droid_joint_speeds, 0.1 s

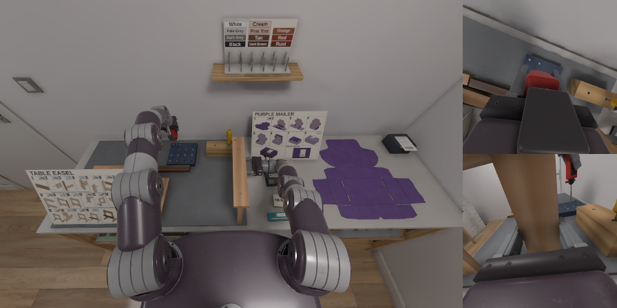R joints 11 114 9 13 -97 -97 -136, 532 -52 120, 1 100 -1, 100 -1 0, 70. L joints 10 70 7 44 0 30 0, 722 310 218, 47 9 -88, 18 -98 0, 46. Torso joints 848. Base. Head -1 53. Camera 20 -1 915, 60 -1 -80, -2 -100 0

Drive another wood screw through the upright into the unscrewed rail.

[0.00, -0.01, 0.01, 0.00, 0.00, 0.00, 0.00, 0.37, 0.00, 0.02, 0.00, -0.01, 0.00, -0.01, 0.00, 0.62, 0.000, 0.000, 0.000, 0.00, 0.00, 0.00]
